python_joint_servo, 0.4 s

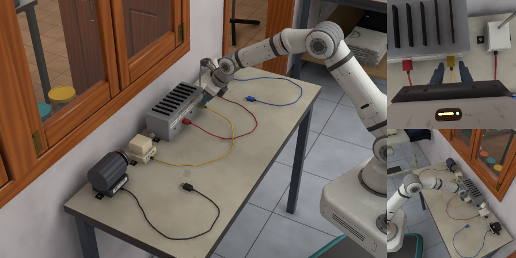R joints -20 39 86 3 27 -6, 728 243 827, 43 18 -88, 39 -92 0, 35. Torso joints 351. Camera -548 1255 1925, 64 -48 -60, -60 -80 -1
arm.servo_j([-0.340, 0.685, 1.499, 0.056, 0.473, -0.107])
arm.gripper.move(0.035)
torso.move(0.351)

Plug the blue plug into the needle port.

arm.servo_j([-0.245, 0.558, 1.641, 0.165, 0.466, -0.298])
arm.gripper.move(0.044)
